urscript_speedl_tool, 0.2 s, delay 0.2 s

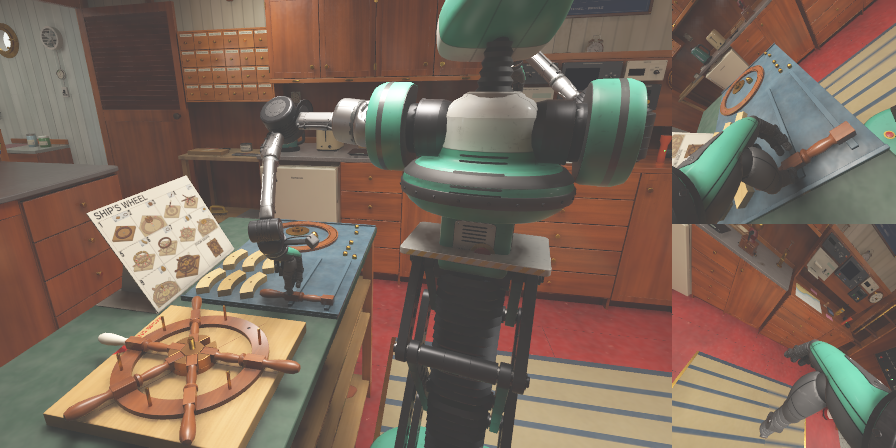R 549 86 1368, 0 100 0, 43 0 91, 96, tips 15 -12 123, 21 106 124, 4 106 125, -13 107 122, -28 104 102. L -122 503 924, 0 100 0, -23 0 -97, 25, tips 15 -27 124, 23 -67 126, 6 -67 125, -10 -41 66, -21 -39 60. Base. Camera 558, -1 34 94, 100 2 0

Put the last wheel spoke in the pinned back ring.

speedl(in_tool([0.000, 0.000, 0.000, 0.00, 0.00, 0.00]), a=5) # right
rq_move(0) # right
set_thumb([0.000, 0.000, 0.000]) # right
set_index([0.000, 0.000, 0.000]) # right
set_middle([0.000, 0.000, 0.000]) # right
set_ring([0.000, 0.000, 0.000]) # right
set_little([0.000, 0.000, 0.000]) # right
speedl(in_tool([-0.002, -0.001, 0.032, 0.00, 0.00, 0.00]), a=5) # left
rq_move(188) # left
set_thumb([0.000, 0.000, 0.000]) # left
set_index([0.000, 0.000, 0.000]) # left
set_middle([0.000, 0.000, 0.000]) # left
set_ring([0.000, 0.000, 0.000]) # left
set_little([0.000, 0.000, 0.000]) # left
set_base([0.000, 0.000, 0.00])
